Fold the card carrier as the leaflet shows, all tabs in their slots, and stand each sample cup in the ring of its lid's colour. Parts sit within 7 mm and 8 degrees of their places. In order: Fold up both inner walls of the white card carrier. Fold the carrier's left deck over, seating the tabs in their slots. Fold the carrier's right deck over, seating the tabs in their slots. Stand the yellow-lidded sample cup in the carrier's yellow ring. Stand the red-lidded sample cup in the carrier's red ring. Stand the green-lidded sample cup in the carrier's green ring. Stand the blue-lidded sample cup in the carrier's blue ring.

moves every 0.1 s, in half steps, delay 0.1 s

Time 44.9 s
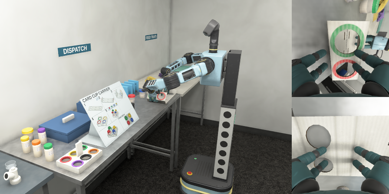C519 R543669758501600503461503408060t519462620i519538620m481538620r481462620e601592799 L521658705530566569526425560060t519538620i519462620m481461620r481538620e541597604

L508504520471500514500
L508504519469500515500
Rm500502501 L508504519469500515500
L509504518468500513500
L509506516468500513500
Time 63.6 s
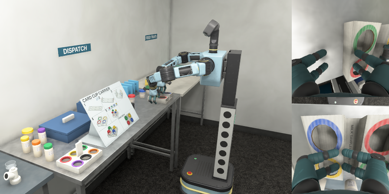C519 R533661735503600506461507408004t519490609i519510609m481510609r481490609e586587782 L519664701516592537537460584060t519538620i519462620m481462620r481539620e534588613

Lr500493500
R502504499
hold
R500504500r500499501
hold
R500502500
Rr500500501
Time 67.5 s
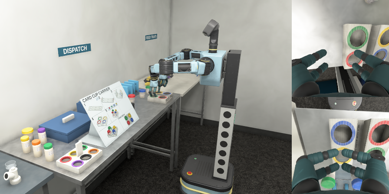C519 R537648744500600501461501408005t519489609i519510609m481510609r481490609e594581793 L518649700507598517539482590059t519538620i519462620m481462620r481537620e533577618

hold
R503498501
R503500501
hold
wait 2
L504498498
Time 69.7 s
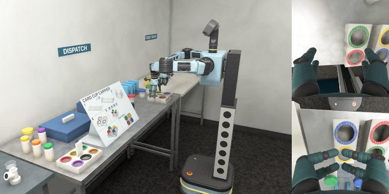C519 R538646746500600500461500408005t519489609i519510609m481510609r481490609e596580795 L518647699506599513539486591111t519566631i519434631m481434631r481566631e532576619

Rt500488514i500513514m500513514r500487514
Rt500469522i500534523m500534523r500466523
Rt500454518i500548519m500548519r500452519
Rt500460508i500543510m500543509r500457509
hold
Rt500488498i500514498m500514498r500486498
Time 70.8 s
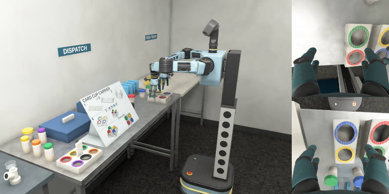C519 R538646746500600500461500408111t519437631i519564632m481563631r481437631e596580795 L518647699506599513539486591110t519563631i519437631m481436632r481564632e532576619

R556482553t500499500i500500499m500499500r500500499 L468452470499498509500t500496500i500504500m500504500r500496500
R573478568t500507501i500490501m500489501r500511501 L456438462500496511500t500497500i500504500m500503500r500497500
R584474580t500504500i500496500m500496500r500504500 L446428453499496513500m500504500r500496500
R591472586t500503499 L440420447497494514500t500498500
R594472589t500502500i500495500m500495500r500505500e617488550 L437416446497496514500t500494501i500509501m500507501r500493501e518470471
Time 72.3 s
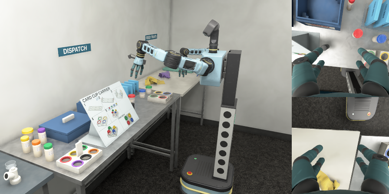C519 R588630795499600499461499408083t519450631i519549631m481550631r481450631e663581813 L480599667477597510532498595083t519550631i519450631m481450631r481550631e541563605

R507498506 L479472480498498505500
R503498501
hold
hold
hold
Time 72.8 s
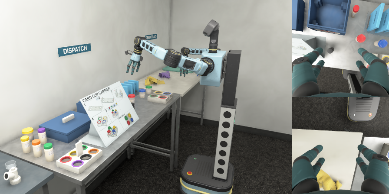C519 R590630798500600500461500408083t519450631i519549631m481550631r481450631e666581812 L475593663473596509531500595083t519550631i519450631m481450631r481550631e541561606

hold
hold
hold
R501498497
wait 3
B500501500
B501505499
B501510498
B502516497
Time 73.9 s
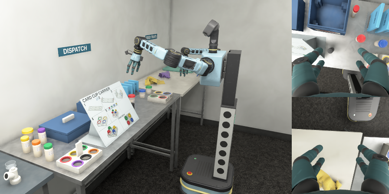C519 R590630797500600500461500408083t519450631i519549631m481550631r481450631e665581811 L475592663472596509531500595083t519550631i519450631m481450631r481550631e541561605

B502521496
B503526496
B503531495
B504535494
B505540493
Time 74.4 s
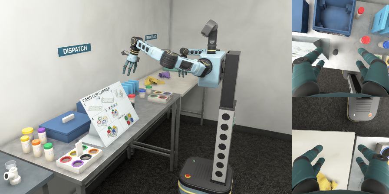C519 R586630787500600500460500408083t519450631i519549631m481550631r481450631e661581800 L468593655473596509532500595083t519550631i519450631m481450631r481550631e533561595

B506544492
B506548491
B506552491
B506556490
B507559490
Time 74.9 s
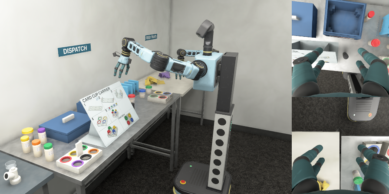C519 R576630767500600500457500410083t519450631i519549631m481550631r481450631e652581777 L454593638473596510535500594083t519550631i519450631m481450631r481550631e518561577

B508561489
B508564489
R499500498 B508566488
B508568488
B509569488
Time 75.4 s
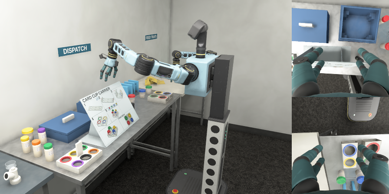C519 R562630739500600500453500412083t519450631i519549631m481550631r481450631e638581747 L435593616473596511539500592083t519550631i519450631m481450631r481550631e496561552

B509570488
B509571488
B508571488
B508570487
B509570487
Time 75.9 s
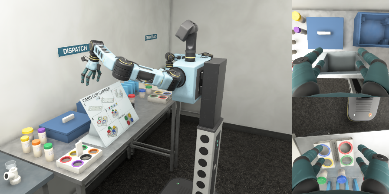C519 R544630709500600500449500414083t519450631i519549631m481550631r481450631e621581713 L411593592474596512544500590083t519550631i519450631m481450631r481550631e470561525

B509569488
B508568489
B508566489
B508563488
B508560489
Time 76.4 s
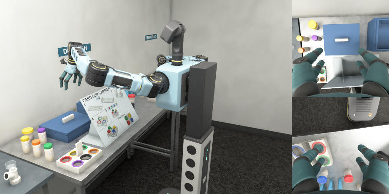C519 R528630683500600500446500416083t519450631i519549631m481550631r481450631e603581681 L390593571475596513547500588083t519550631i519450631m481450631r481550631e443561501

B507558490
B506555491
B506551491
B506547491
B505543492
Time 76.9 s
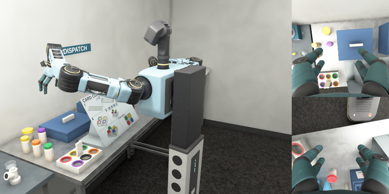C519 R510630657500600500442500419083t519450631i519549631m481550631r481450631e587581655 L368593552475596515551500586083t519550631i519450631m481450631r481550631e420561481

B504539493
B504534494
B504530495
B503525496
B502519497
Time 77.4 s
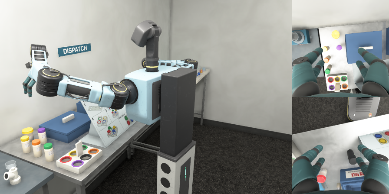C519 R499630642500600500440500420083t519450631i519549631m481550631r481450631e575581638 L354593541476596515553500585083t519550631i519450631m481450631r481550631e404561469

B501514497
B501509498
hold
hold
hold
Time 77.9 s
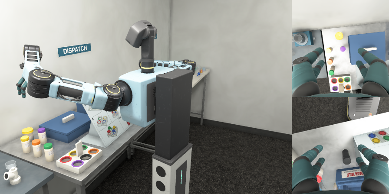C519 R495629637500600500439500421083t519450631i519549631m481550631r481450631e572581633 L349593537476596516554500584083t519550631i519450631m481450631r481550631e399561465

hold
hold
hold
L497512500
L491528504
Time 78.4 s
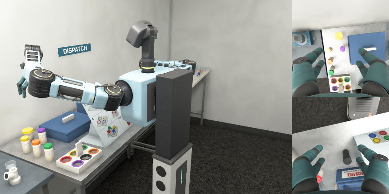C519 R495630638500600500439500421083t519450631i519549631m481550631r481450631e572581633 L350593538476596515554500584083t519550631i519450631m481450631r481550631e399561465

L483552508500498500500
L476570511
L470586513
L466598515501498502500
L465604516501496502500
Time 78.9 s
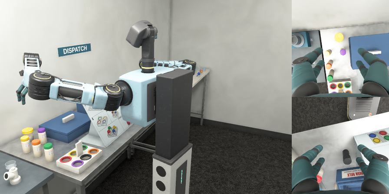C519 R495630638500600500439500421083t519450631i519549631m481550631r481450631e572581633 L345605540476596515553500585083t519550631i519450631m481450631r481550631e398565467

L463606518
L463606518
L463604518501498502500
L466596515
L471586514501498502500
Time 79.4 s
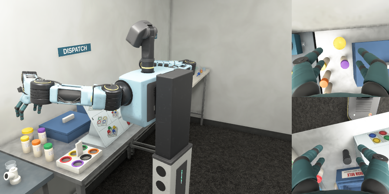C519 R495630638500600500439500421083t519450631i519549631m481550631r481450631e572581633 L336629544476596515551500586083t519550631i519450631m481450631r481550631e395574474

L480564510501498502500e497524532
L486544505e498516524
L492524503e501508514
L497512500
L500504500
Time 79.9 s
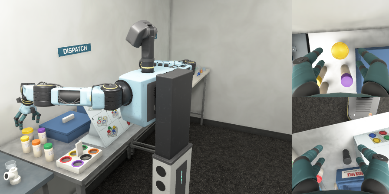C519 R495630638500600500439500421083t519450631i519549631m481550631r481450631e572581633 L331643546475596514550500587083t519550631i519450631m481450631r481550631e394579480

hold
hold
hold
L499506498t500495500i500504500m500505500r500495500
L496516501
L491528502t500495500i500504500m500505500r500495500
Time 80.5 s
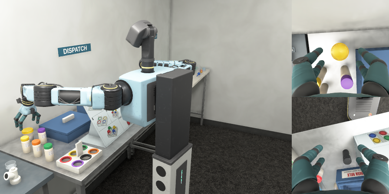C519 R495630638500600500439500421083t519450631i519549631m481550631r481450631e572581633 L331644547475596515550500586082t519549631i519451631m481450631r481550631e394579481

L490534503t500498500i500503500m500504500r500496500
L491534502t500491500i500514500m500514500r500486500
L497532500t500497500i500504500m500505500r500495500
L500524500t500501500i500499500m500498500r500501500
L502520499m500494500r500506500
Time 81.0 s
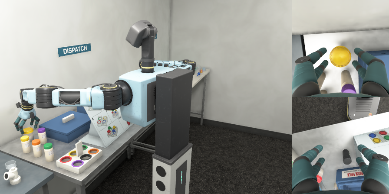C519 R495630638500600500439500421083t519450631i519549631m481550631r481450631e572581633 L329651548475596515550500586062t519540631i519461631m481462631r481538631e394583484

L502512499
L502508499
hold
hold
hold
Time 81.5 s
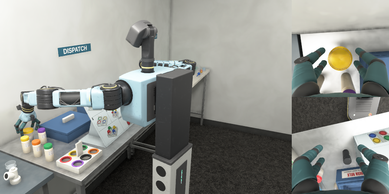C519 R495630638500600500439500421083t519450631i519549631m481550631r481450631e572581633 L329654548475596515550500586071t519544631i519456631m481456631r481544631e394584485

Lt500494500i500505500m500505500r500495500
Lt500488500i500511500m500512500r500488500
Lt500488500i500511500
Lt500488500i500511500m500512500r500488500
Lt500495500i500510500m500505500r500495500
Lt500500499i500505500m500500499r500500499
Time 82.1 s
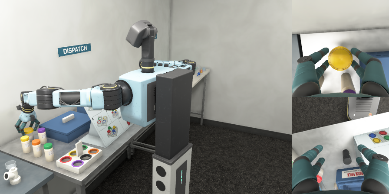C519 R495630638500600500439500421083t519450631i519549631m481550631r481450631e572581633 L329654548475596515550500586048t519531631i519466631m481466631r481533631e394584485

Lt500495499i500506499m500508499r500493499
Lt500485496i500519494m500522494r500478494
Lt500476493i500532488m500534489r500465488
Lt500475492i500535486m500537486r500463486
Lm500537486
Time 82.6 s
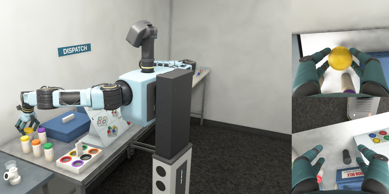C519 R495630638500600500439500421083t519450631i519549631m481550631r481450631e572581633 L329654548475596515550500586041t519528630i519470631m481468631r481531631e394584485

hold
L503496498
L505482496
L506464495
L508438494
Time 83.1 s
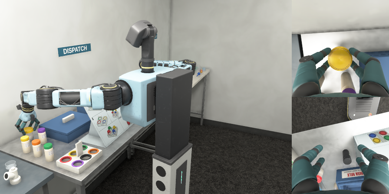C519 R495630638500600500439500421083t519450631i519549631m481550631r481450631e572581633 L329653548475596515550500586040t519527630i519470631m481468631r481530631e394584485

L512416493
L523398490
L533388488
L541382484500502500500
L545378484e510450463
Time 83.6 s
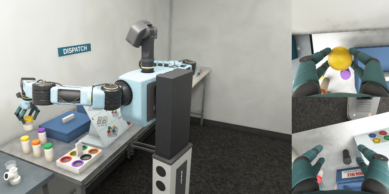C519 R495630638500600500439500421083t519450631i519549631m481550631r481450631e572581633 L333632546474595515550500586040t519527630i519470631m481468631r481530631e394576478

L550376483499504498500e512450469
L550376483
L551376484
L552380486499502498500
L565386497
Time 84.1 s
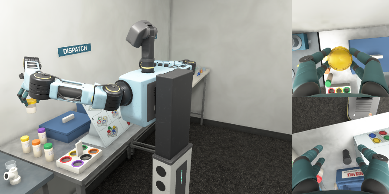C519 R495630638500600500439500421083t519450631i519549631m481550631r481450631e572581633 L344605542475596515552500585040t519527630i519470631m481468631r481530631e397566470

L577398510500504500500
L594420529
L605444544499504498500
L611466559500504497500e507468530
L613482565500504497500
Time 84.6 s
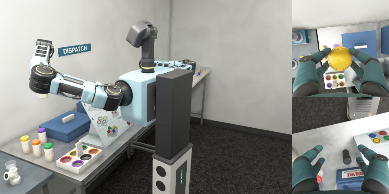C519 R495630638500600500439500421083t519450631i519549631m481550631r481450631e572581633 L363586548475595516554500584040t519527630i519470631m481468631r481530631e399558469

L614488569
L614492569500504500500
L614492569
L614494569500504497500
L614494569500504497500e517470570
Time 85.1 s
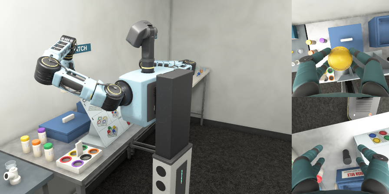C519 R495630638500600500439500421083t519450631i519549631m481550631r481450631e572581633 L388584563475595516556501583040t519527630i519470631m481468631r481530631e401552479

L614494569e522470573
L613492568502504499500e529470578
L613492568502504499500e533474580
L613492568e539476583
L612492566502504499500e546478585
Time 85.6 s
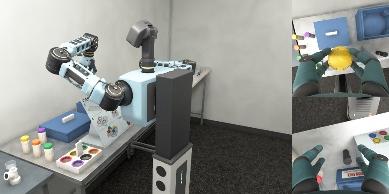C519 R495630638500600500439500421083t519450631i519549631m481550631r481450631e572581633 L414582580476596517558501581040t519527630i519470631m481468631r481530631e406545496

L612494566
L609494566502504499500
L603494561
L592494553502504499500
L573494541t499478493i501535486m501537486r501464486
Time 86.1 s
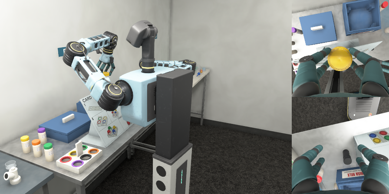C519 R496630638500600500439500421083t519450631i519549631m481550631r481450631e572581633 L438581595476596517560500580040t519527630i519470631m481468631r481530631e418541515

L552496529
L528496514
hold
hold
hold
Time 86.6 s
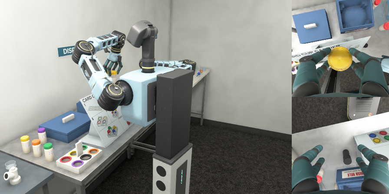C519 R495630638500600500439500421083t519450631i519549631m481550631r481450631e571581633 L447581601477596518561500579040t519527630i519471631m481468631r481530631e426541523

hold
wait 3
L498498494
hold
hold
hold
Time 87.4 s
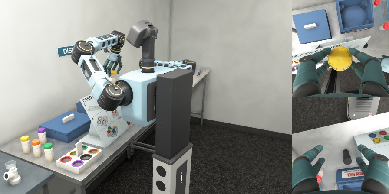C519 R495630638500600500439500421083t519450631i519549631m481550631r481450631e572581633 L446581600477596518561500579040t519527630i519471631m481468631r481530631e426541522

hold
Li501535486m501537486r501464486 B500499500
Li501535486m501537486r501464486 B500496501
Li501535486m501537486r501464486 B500491502
Li501535486m501537486r501464486 B500487503
Li501535486m501537486r501464486 B500482503
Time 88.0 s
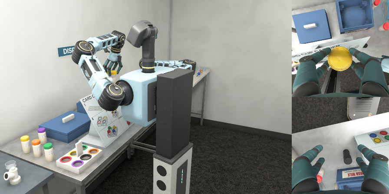C519 R496630639500600500440500420083t519450631i519549631m481550631r481450631e572581635 L447581601477596518561499580040t519527630i519471631m481468631r481530631e427541524

Li501535486m501537486r501464486 B500478504
Li501535486m501537486r501464486 B499474505
Li501535486m501537486r501464486 B499470506
Li501535486m501537486r501464486 B500465507
Li501535486m501537486r501464486 B500462508
